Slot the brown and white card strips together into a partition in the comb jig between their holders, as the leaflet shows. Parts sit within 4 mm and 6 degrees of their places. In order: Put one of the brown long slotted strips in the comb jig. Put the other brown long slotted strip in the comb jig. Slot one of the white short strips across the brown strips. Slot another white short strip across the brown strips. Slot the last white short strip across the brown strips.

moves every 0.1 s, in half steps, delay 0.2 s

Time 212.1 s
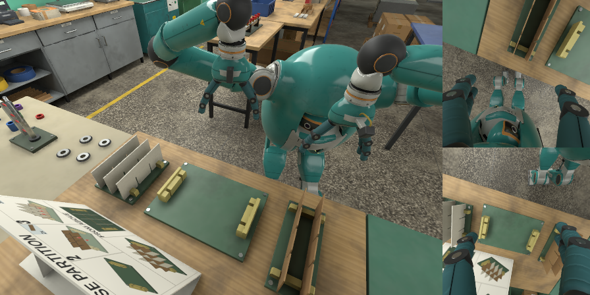C543 R505582375499600500599501490126t500425646i512574647m488574647e456560418 L570594350499600500401499511126t500575645i512426647m488426647e644548338

hold
B497500505
B490500516
B480499532
B471498547
B463498558
B459498565
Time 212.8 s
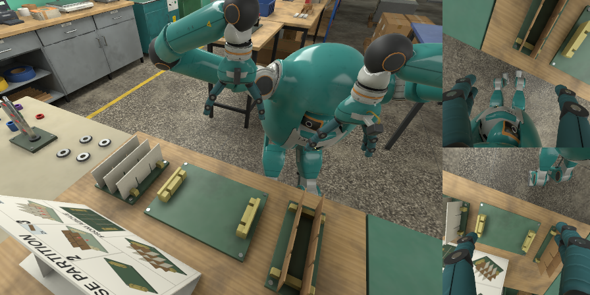C543 R510582374499600500600501497126t500425646i512574647m488574647e458560416 L576594354499600500400499504126t500575645i512426647m488426647e649548344

B457497569
B458497569
B461497564
B466498554
B474498542
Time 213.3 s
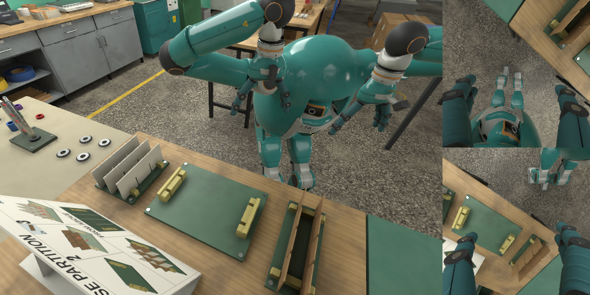C543 R528581379499600500598501522126t500425646i512574647m488574647e467559405 L598594376499600500402499479126t500575645i512426647m488426647e670548383

B483499528
B493500512
hold
hold
R504510477500508500500t500507500i500493500m500493500 B499500501
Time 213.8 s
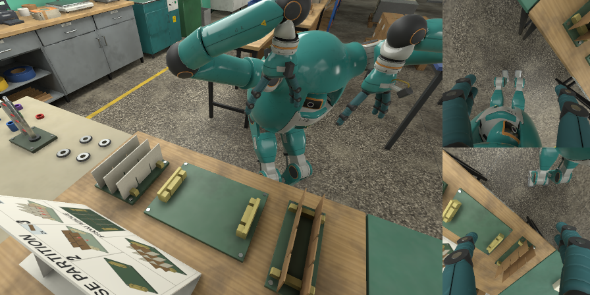C543 R535581382499600499594501533126t500425646i512574647m488574647e473559400 L605594387499600499405499468126t500575645i512426647m488426647e677548406

R506518457499516498500t500512500i500488500m500488500
R511528435501524497500t500511500i500489500m500489500
R515538412501532497500t500509499i500490499m500490499
R515544402499534498500t500507500i500489500m500489500
R513542402499534496500t500506500i500489500m500489500
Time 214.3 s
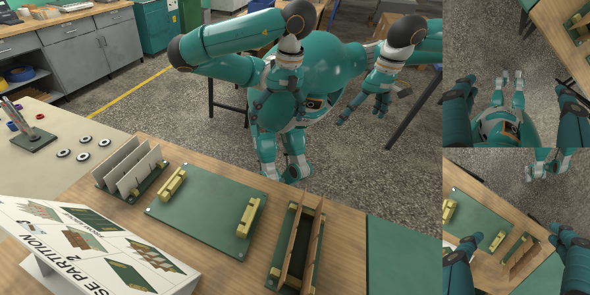C543 R538586370501600501598499519108t500436646i512562647m488562647e474555402 L605594387499600500405499468126t500575645i512426647m488426647e677548406

R513542402498536494500t500506500i500488500m500488500
R515542402496536495500t500506500i500489500m500489500
R517542401497536497500t500507500i500489500m500489500
R517542401497536497500t500508500i500488500m500488500e561492448
R518544403496534495500t500509500i500488500m500488500e549520440
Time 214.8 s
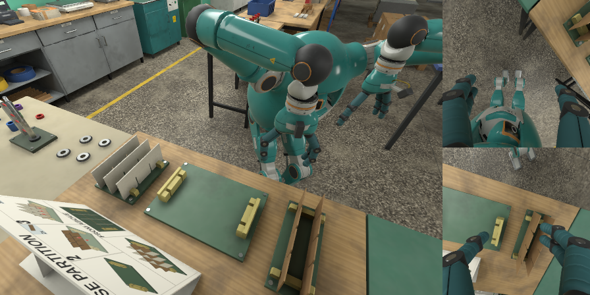C543 R542598344504600500599496486083t500446646i512546647m488546647e488538401 L605594387499600500405499468126t500575645i512426647m488426647e677548407

R515548406498532494500t500509500i500488500m500488500e543532440
R514554420497524497500t500509500i500488500m500488500e536542443
R511558435497516497500t500509500i500488500m500488500e527544453
R507552457t500511500i500487500m500487500e517536467
R505536474497504499500t500512500i500493500m500489500e508524482
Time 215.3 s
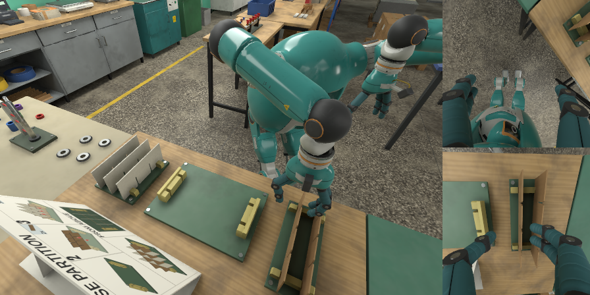C543 R546610321506600498592494461056t500457646i512531647m488531647e503542385 L605594387499600500405499468126t500575645i512426647m488426647e677547407

R502518488t500512500i500494500m500494500
Rt500513500i500496500m500496500
Rt500507500i500498500
Rt500508497i500491497m500493497
R501502502t500505500i500499500m500500499
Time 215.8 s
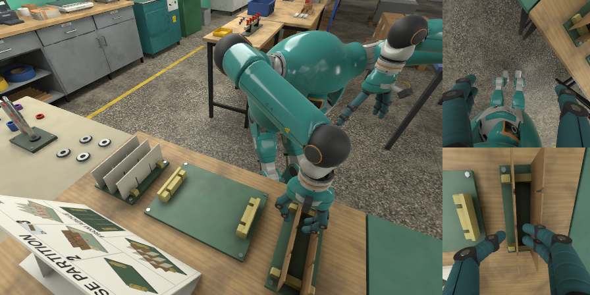C543 R547618314506600497590493457027t500474646i512519647m488518647e506548380 L605594387499600500405499468126t500575645i512426647m488426647e677548407

R503512501t500509497i500494498m500494498
R503524501502500499500t500516494i500489496m500489496
R502534499t500501500i500501500m500500501
R502536499499500498500t500498503i500500502m500501502
R501532502t500497504i500501503m500501503
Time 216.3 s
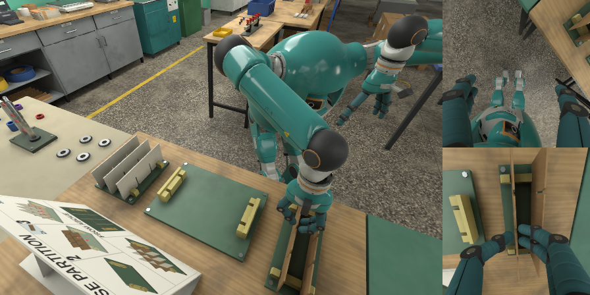C543 R548622315507600497590493457002t500490642i512509644m488508644e506548379 L605594387499600500405499468126t500575645i512426647m488426647e677548407

R498526501
R500514500t500504500i500495500m500496500
Rt500505500i500495500m500495500
Rt500505500i500495500m500495500
R500500500t500502500
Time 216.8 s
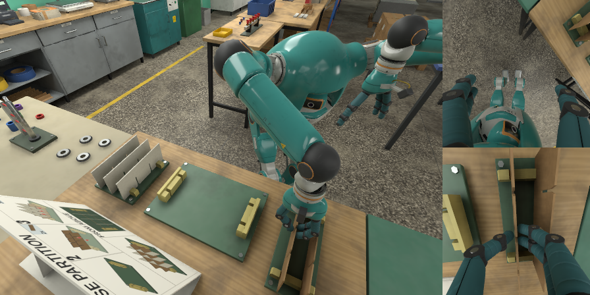C543 R548628314507600497590492457003t500488645i512509647m488509647e506550378 L605594387499600500405499468126t500575645i512426647m488426647e677548407

Rt500510495i500491496m500492496
Rt500522487i500483490m500484490
Rt500530480i500477486m500477486
Rm500478487
R500498500i500477487
R500482500t500528482m500477488
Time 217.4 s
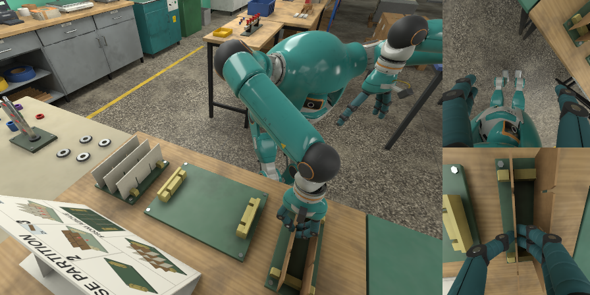C543 R548628314508600497590492457000t500491645i512505646m488505646e506550378 L605594387499600500405499468126t500575645i512426647m488426647e677548407

R498462501
R495442504500504500500
R487432510500512500500
R466444524500530500500
R446466538503546501500t500527483i500476486m500476485
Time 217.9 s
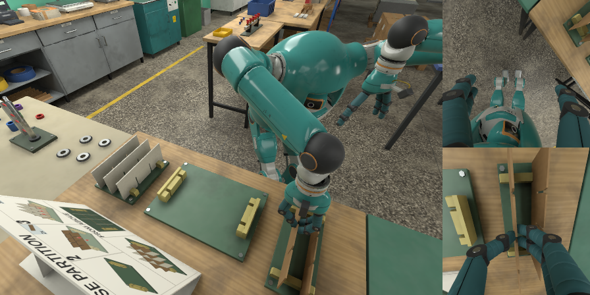C543 R548621315508600497590492456000t500492644i512506646m488506646e505548380 L605594387499600500405499468126t500575645i512426647m488426647e677548407

R438486546502554499500
R437498546500556500500
R437504546500556500500
R437504546502554499500
R437502546503554501500
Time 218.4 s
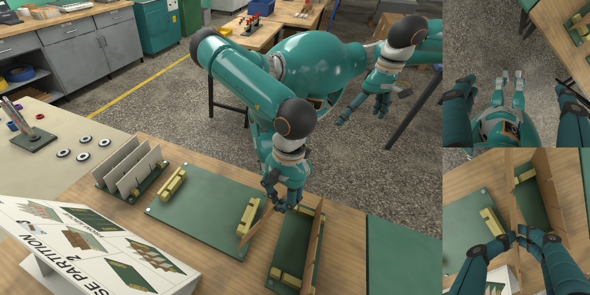C543 R534612325506600494564491424000t500493644i512506646m488506646e489548391 L605594387499600500405499468126t500575645i512426647m488426647e677548406

R437502546501556502500
R437504548501556502500t500526484m500475485
R438502546501556502500
R437502546501556502500e464570535
R437504546502556499500
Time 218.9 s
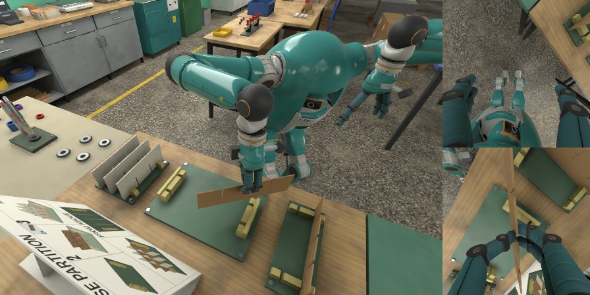C543 R516613337502600491517491402000t500493644i512506646m488506646e470567401 L605594387499600500405499468126t500575645i512426647m488426647e677548407

R438508546502554499500e476546542
R443510540501550502500e479526545
R458514529501536502500e485506538
R475516518501520502500e489500528
R490512508501510502500e496494512
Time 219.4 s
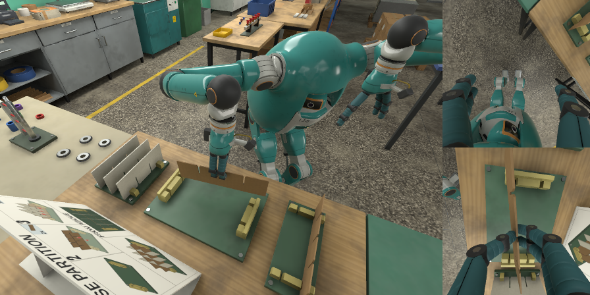C543 R500614348498600491471491405000t500493644i512506646m488506646e462583413 L605594387499600500405499468126t500575645i512426647m488426647e677548406

hold
R500500500
hold
hold
R501502497491500506500
